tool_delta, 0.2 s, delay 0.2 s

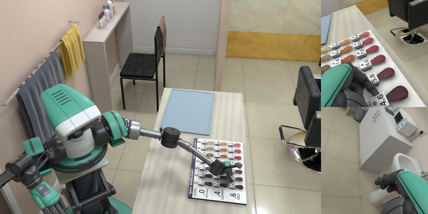R -408 1020 708, 1 100 0, 80 -1 -60, 96, tips 15 -12 123, 21 106 124, 4 106 125, -13 107 122, -28 104 102. L 348 1323 1109, 37 93 -6, -18 1 -98, 11, tips 16 -28 124, 16 -64 126, 7 -45 63, -10 -43 56, -22 -41 51. Base. Camera 2191, -1 61 79, 100 2 0

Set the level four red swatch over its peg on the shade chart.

R500500500t500500500 L499498501500500500489t501494499i501506498m500500500r500500500l500500500 B500500500
